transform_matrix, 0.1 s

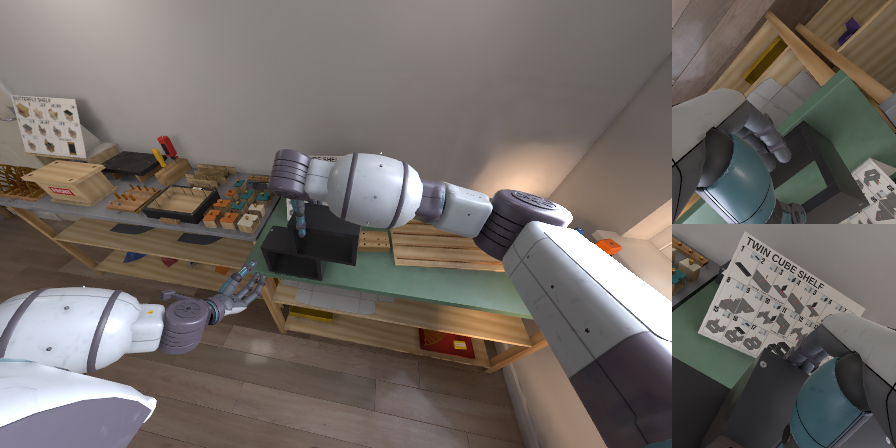R 620 184 283, 1 -1 -100, 100 -4 1, 117, tips 21 -10 153, 30 127 155, 6 127 155. L 476 336 144, 97 -24 -1, 1 0 100, 50, tips 21 -23 153, 30 -93 154, 6 -93 154. Base. Camera 128 14 756, 70 12 -71, 17 -99 0
right matrix: 0.041 0.999 0.013 0.620 0.999 -0.041 -0.011 0.184 -0.010 0.014 -1.000 0.283; gripper: 0.117; thumb: 0.021 -0.010 0.153; index: 0.030 0.127 0.155; middle: 0.006 0.127 0.155
left matrix: 0.235 0.007 0.972 0.476 0.972 0.002 -0.235 0.336 -0.004 1.000 -0.006 0.144; gripper: 0.050; thumb: 0.021 -0.023 0.153; index: 0.030 -0.093 0.154; middle: 0.006 -0.093 0.154
base: 0.000 0.000 0.000

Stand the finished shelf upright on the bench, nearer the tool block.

right matrix: 0.041 0.999 0.013 0.620 0.999 -0.041 -0.011 0.184 -0.010 0.013 -1.000 0.282; gripper: 0.114; thumb: 0.021 -0.006 0.154
left matrix: 0.235 0.007 0.972 0.476 0.972 0.002 -0.235 0.336 -0.004 1.000 -0.007 0.144; thumb: 0.021 -0.023 0.154; index: 0.030 -0.092 0.155; middle: 0.006 -0.092 0.154
